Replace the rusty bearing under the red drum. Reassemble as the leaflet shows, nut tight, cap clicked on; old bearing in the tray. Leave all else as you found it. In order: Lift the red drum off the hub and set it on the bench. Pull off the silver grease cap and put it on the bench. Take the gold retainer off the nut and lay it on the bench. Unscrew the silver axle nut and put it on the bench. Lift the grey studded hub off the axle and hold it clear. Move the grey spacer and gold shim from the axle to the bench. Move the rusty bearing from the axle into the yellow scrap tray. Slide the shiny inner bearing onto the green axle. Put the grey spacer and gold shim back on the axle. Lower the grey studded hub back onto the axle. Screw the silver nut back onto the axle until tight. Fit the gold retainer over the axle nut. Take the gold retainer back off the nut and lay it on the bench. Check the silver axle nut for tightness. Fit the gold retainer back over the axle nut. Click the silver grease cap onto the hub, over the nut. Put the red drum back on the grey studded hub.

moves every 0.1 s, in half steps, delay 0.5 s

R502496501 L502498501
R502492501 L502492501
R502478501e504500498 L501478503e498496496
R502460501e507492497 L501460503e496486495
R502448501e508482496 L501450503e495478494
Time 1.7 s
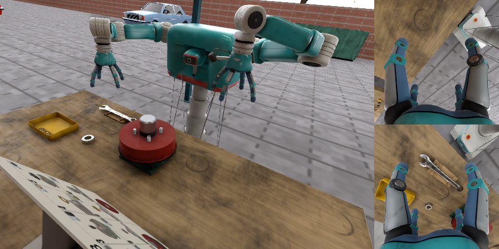C532 R423575455500600500579500438126t500427623i572500623m500572623r428500623e413533526 L548553398500600500422500562126t500573623i573500623m500427623r427500623e615517416

R501450503e508478496 L503450502e495476497
R502456501e507476497 L502456501e497474498
R502464501e506476499 L500462500e497474498
R502462501e506476499 L502462501e497474498
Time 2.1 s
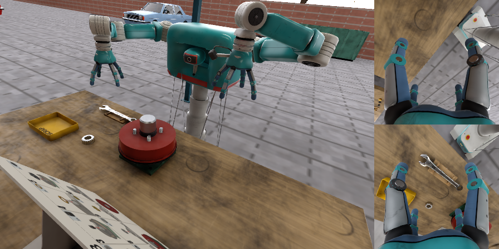C532 R424570455500600500579499438126t500427623i572500623m500572623r428500623e414532525 L548548398500600500422500562126t500573623i573500623m500427623r427500623e615516416

R502462501e507478497 L501464503e498474499
R502468501e507482497 L501468503e498478499
R501480503e506490499 L502478501e499484497
Re504500501 L502492501
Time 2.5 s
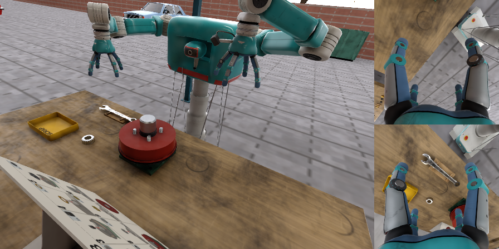C532 R423560455500600500579500438126t500427623i572500623m500572623r428500623e415527525 L548538398500600500422500562126t500573623i573500623m500427623r427500623e614510415

hold
R502498501
hold
hold
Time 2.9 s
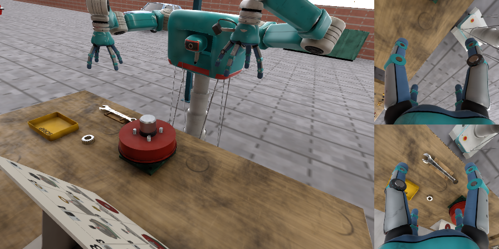C532 R423554455501600500579499438126t500427623i572500623m500572623r428500623e417523524 L548532398500600500422500562126t500573623i573500623m500427623r427500623e613505415

B500500503
B500500512
B500500525
L505496503 B500501537
R504496501 B500502547
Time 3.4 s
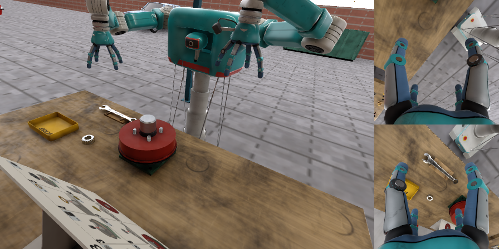C532 R423555455500600500579500438126t500427623i572500623m500572623r428500623e417523524 L548533398500600500422500562126t500573623i573500623m500427623r427500623e613505415

B500504556
L501498498 B500505564
R503498499 B500507569
B500510572
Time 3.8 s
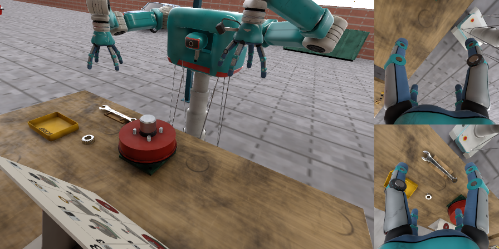C532 R428555449500600500582500443126t500427623i572500623m500572623r428500623e418523517 L556533400500600500418500557126t500573623i573500623m500427623r427500623e620505420

L502498501 B500512573
B501515575
B501518573
B501520568
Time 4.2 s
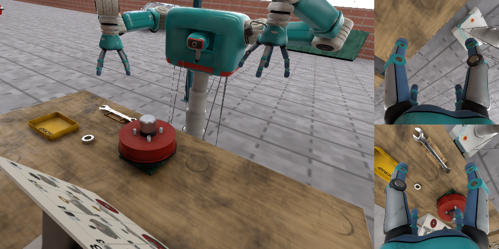C532 R443555433500600500590500457126t500427623i572500623m500572623r428500623e422523496 L577533405500600500410500543126t500573623i573500623m500427623r427500623e639505439

B502523565
B503525562
R503496499 B504527549
B504529536
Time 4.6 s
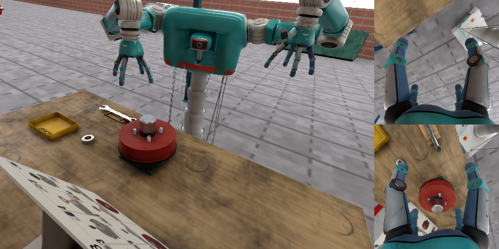C532 R470555414500600500598500481126t500427623i572500623m500572623r428500623e432523472 L606533420500600499402500519126t500573623i573500623m500427623r427500623e657505465

L497496501 B504531523
R497498501 B503532510
L499496502 B504533505
R498496506 B511533503
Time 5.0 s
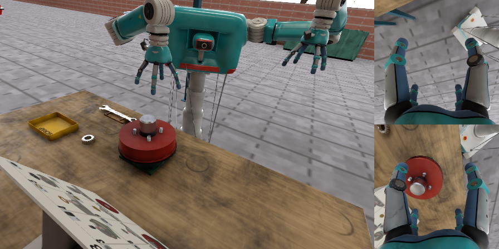C532 R490555405500600500600500498126t500427623i572500623m500572623r428500623e445523454 L623533434500600499400500503126t500573623i573500623m500427623r427500623e666505489

L502498501 B523534495
R500502493 B535533484
L496502488 B545532480
L497498493 B554531479
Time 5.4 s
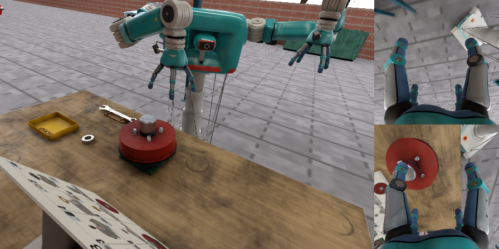C532 R498555401500600500600500504126t500427623i572500623m500572623r428500623e449523449 L629533439500600500400500496126t500573623i573500623m500427623r427500623e668505496

B561530478
R501496503 B564529477
B565528477
B564527477
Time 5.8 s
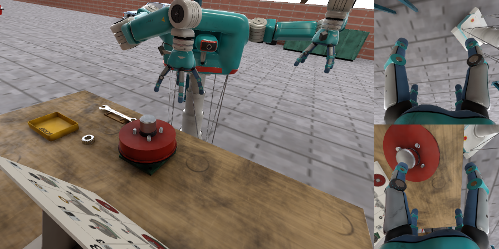C532 R504555389500600500600500508126t500427623i572500623m500572623r428500623e452523433 L633533432500600499400500492126t500573623i573500623m500427623r427500623e670505486

B559526477
B551525477
B541524476
B530524476
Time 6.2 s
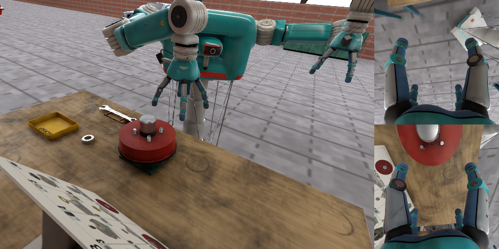C532 R506555364500600500600500508126t500427623i572500623m500572623r428500623e454523407 L635533406500600499400500492126t500573623i573500623m500427623r427500623e672505460

B517524476
L498496506 B507524471
B503523466
R496496502 B502522467
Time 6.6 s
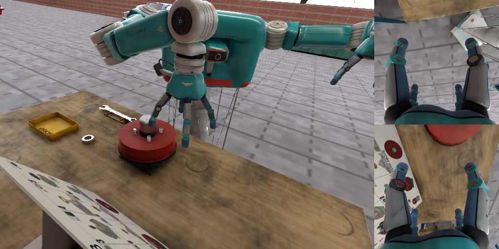C532 R508555339500600500600500508126t500427623i572500623m500572623r428500623e456523386 L637533382500600500400500492126t500573623i573500623m500427623r427500623e674505440

B501520457
B501519446
R496498502 B501517441
L497498501 B502515435
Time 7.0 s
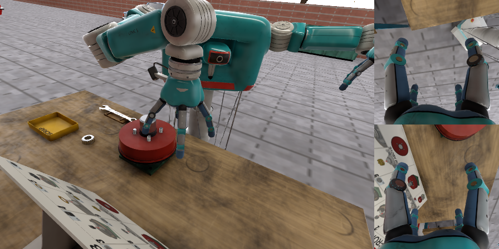C532 R501555338500600500600500503126t500427623i572500623m500572623r428500623e451523387 L633533374500600500400500498126t500573623i573500623m500427623r427500623e672505427

B502513433
R500498500 B502511430
B502509434
B503506443
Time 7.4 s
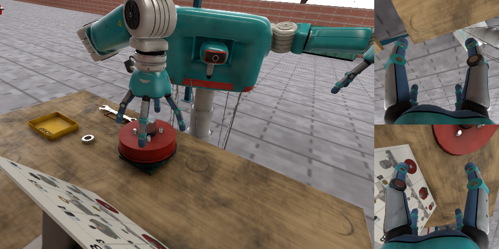C532 R483555345500600500599500488126t500427623i572500623m500572623r428500623e440523403 L619533361500600499401500512126t500573623i573500623m500427623r427500623e664505406

B504504453
R503498499 B504503463
B503501475
R502498501 L502496504
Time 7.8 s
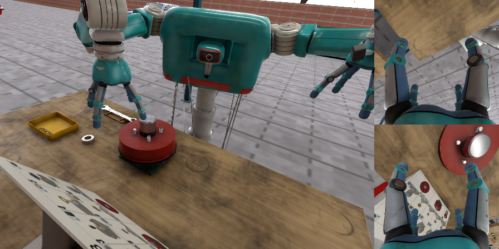C532 R457555361500600500594500466126t500427623i572500623m500572623r428500623e429523424 L593533346500600500406500534126t500573623i573500623m500427623r427500623e650505382

hold
L507496505
hold
R500498500
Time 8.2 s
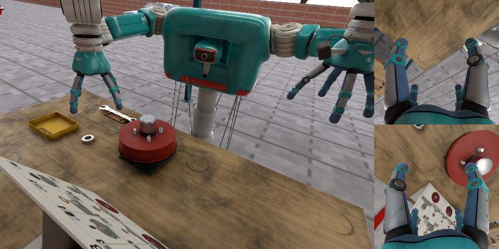C532 R447555368501600500590499457126t500427623i572500623m500572623r428500623e425523435 L580533340500600500410500543126t500573623i573500623m500427623r427500623e640505370

hold
L501496503
hold
hold
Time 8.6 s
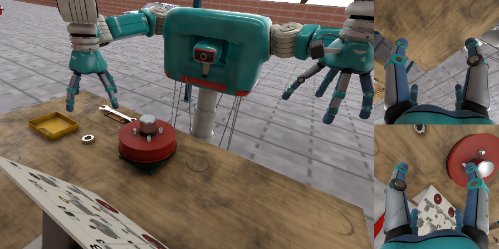C532 R446555369500600500590500456126t500427623i572500623m500572623r428500623e425523435 L580533339500600499410500544126t500573623i573500623m500427623r427500623e640505369

hold
Lt500501500i501500500m500499500r499500500 B500500500
Lt500509496i509500496m500491496r491500496
Lt500520488i520500488m500480488r480500488
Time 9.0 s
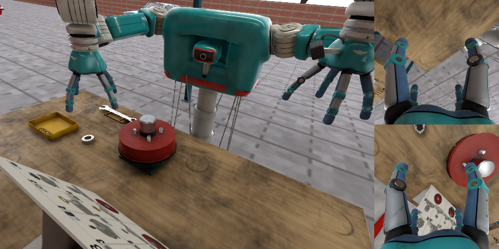C532 R446555369500600500590500456126t500427623i572500623m500572623r428500623e425523435 L579533339500600500410500544126t500573623i573500623m500427623r427500623e640505369

Lt500526481i527500480m500473480r473500480
Lt500522481i524500480m500476480r476500480
Lt500513487
Li507500492m500493492r493500492
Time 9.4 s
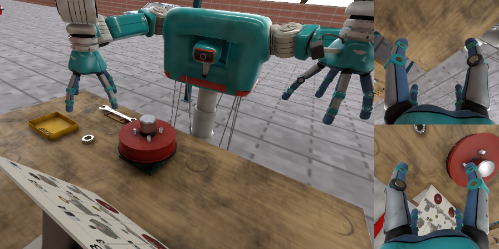C532 R446555369500600500590500456126t500427623i572500623m500572623r428500623e425523435 L579533339500600500410500544126t500575622i575500622m500425622r425500622e640505369

hold
Lt500501499
Rt500499499i501500499m500501499r499500499
Rt500491496i509500496m500509496r491500496
